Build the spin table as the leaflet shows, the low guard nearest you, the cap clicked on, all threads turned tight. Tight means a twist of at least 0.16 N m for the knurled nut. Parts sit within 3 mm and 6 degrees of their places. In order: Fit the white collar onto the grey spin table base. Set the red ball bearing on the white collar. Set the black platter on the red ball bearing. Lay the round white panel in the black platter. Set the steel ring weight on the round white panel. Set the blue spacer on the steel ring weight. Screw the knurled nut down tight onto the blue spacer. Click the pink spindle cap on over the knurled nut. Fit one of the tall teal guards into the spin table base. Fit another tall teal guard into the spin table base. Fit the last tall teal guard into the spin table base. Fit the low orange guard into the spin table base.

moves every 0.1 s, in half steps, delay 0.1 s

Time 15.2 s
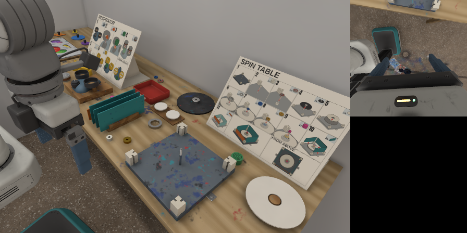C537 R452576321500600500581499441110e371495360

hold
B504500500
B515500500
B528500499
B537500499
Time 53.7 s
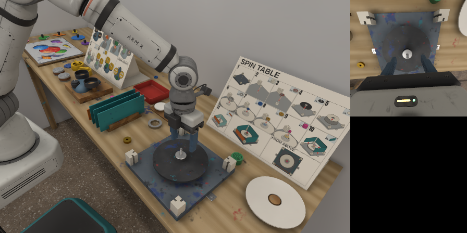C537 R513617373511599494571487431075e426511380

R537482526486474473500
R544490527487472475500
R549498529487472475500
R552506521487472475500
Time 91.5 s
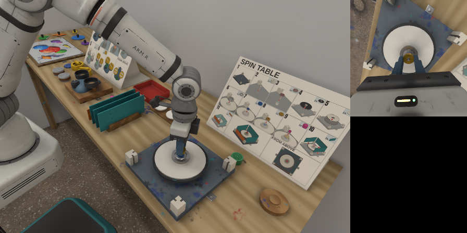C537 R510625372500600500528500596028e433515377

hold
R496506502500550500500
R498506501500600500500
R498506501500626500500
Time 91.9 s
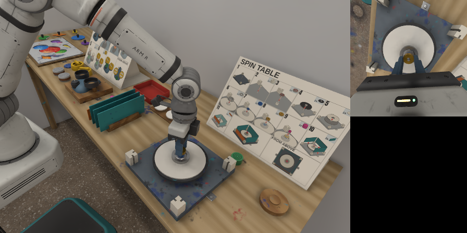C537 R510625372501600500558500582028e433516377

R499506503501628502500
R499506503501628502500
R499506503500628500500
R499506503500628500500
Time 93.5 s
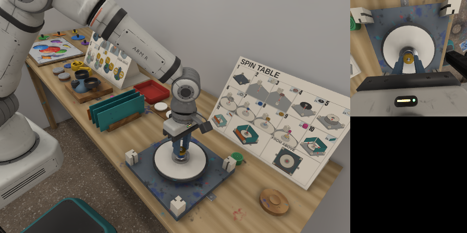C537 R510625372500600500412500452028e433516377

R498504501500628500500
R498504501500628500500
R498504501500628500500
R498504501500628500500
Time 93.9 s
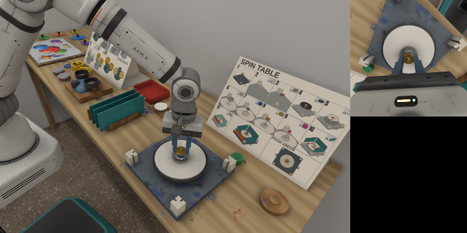C537 R510625372500600500408500539028e433516377

R498504501500628500500
R498504501498628501500
R498504501498618501500
R498504501500578500500
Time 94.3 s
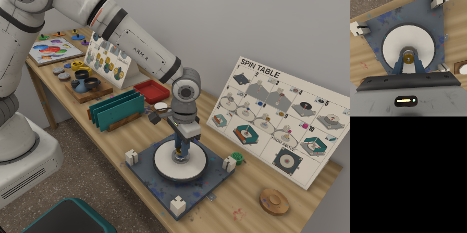C537 R510625372500600500462500592028e433516377

hold
hold
hold
R496504502500502500516
hold
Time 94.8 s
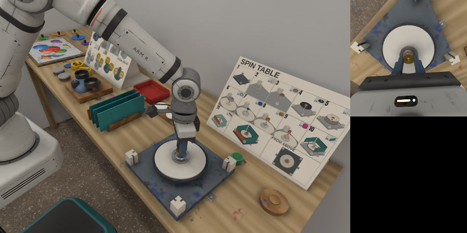C537 R510625372500600500484500599028e433516377

hold
hold
hold
hold
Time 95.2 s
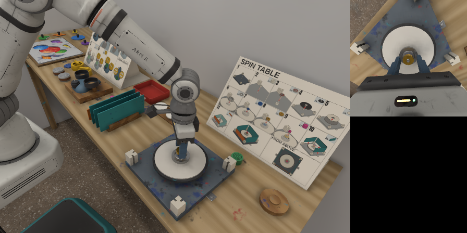C537 R510626372500600500485500599044e433516377

R500500500501472502500
R502500499501424502500
R502500499500388500500
R500500500500376500500
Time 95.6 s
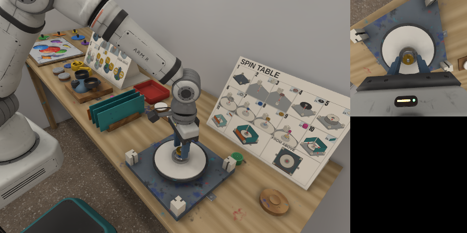C537 R510626372499600500453500588044e433516377

R500500500500374500500
R500500500502374499500
R500500500502374499500
R499500498501374502500
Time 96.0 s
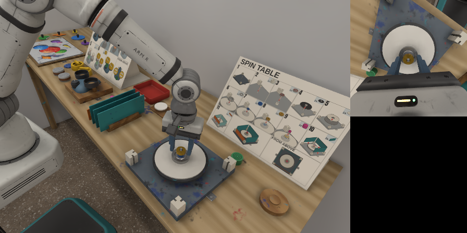C537 R510626372500600500400500507044e433516377

R500500500501374502500
R500500500501374502500
R500500500502374499500
R500500500502374499500
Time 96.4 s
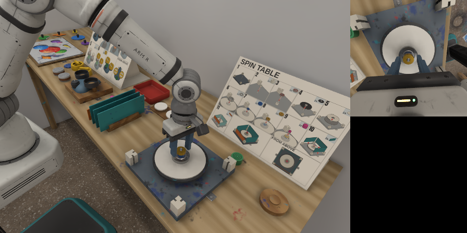C537 R510626372499600500424499435044e433516377

R500500500500374500500
R500500500500372500500
R500500500500372500500
R500500500501374502500
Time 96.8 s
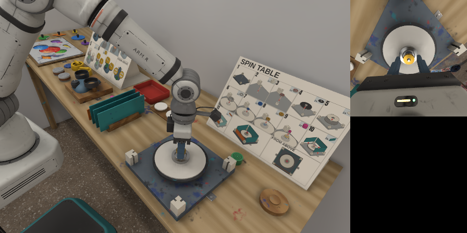C537 R510626372500600500516500401044e433516377

R500500500501374502500
R500500500500374500500
R500500500502374499500
R500500500502374499500
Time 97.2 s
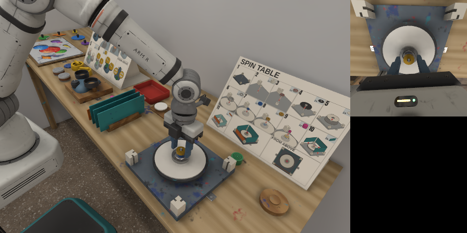C537 R510626372500600500587500450044e433516377

R500500500500374500500
R500500500500374500500
R500498500500400500460
R499500498500448500460
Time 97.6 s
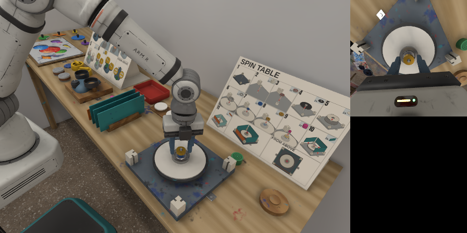C537 R510626372500600500597500525044e433516377

R499500498500484500460
R500500500500498500467
hold
hold
R498500501500528500500
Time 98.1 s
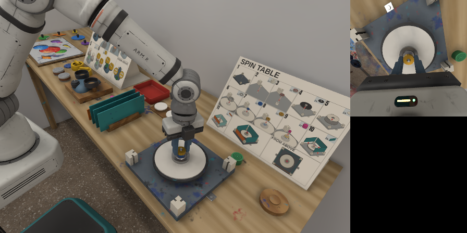C537 R510626372500600500593500538029e433516377

R498500501500576500500
R498500501500612500500
R498500501500624500500
R498500501500626500500
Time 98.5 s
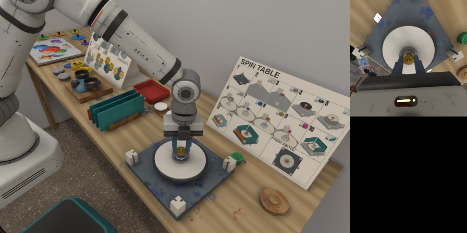C537 R510626372500600500599500483029e433516377

R498500501500628500500
R498500501498628501500
R498500501498628501500
R498500501498626501500
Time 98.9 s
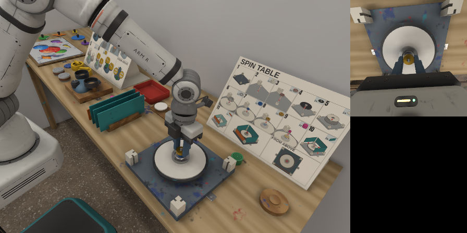C537 R510626372500600500558500418029e433516377

R498500501500626500500
R498500501498628501500
R498500501498628501500
R498500501498628501500
